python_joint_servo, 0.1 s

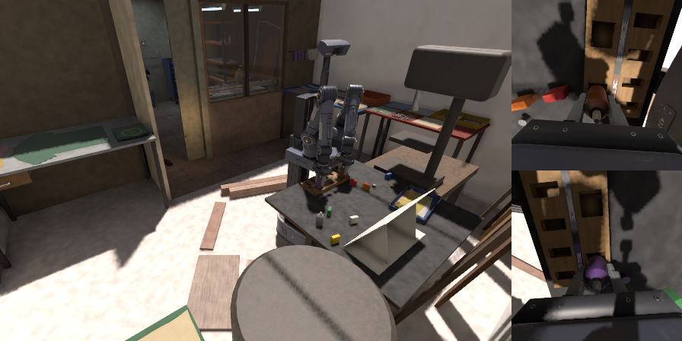R joints -11 23 -48 139 0 13 -116, 253 -328 871, 0 -1 -100, 99 -11 0, 36. L joints -64 56 -14 109 -1 32 -41, 279 -109 871, 0 0 -100, -99 11 0, 37. Torso joints 546. Base. Camera 989 -1538 1759, -64 58 -51, 67 74 0
right.servo_j([-0.199, 0.401, -0.844, 2.431, -0.002, 0.233, -2.028])
right.gripper.move(0.036)
left.servo_j([-1.119, 0.982, -0.236, 1.905, -0.012, 0.554, -0.715])
left.gripper.move(0.037)
torso.move(0.546)
base.move(0.000, 0.000, 0.000)

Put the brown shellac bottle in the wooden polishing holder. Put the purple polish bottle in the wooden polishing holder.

right.servo_j([-0.175, 0.414, -0.819, 2.432, 0.006, 0.214, -2.032])
right.gripper.move(0.031)
left.servo_j([-1.115, 0.990, -0.235, 1.909, -0.013, 0.543, -0.716])
left.gripper.move(0.031)
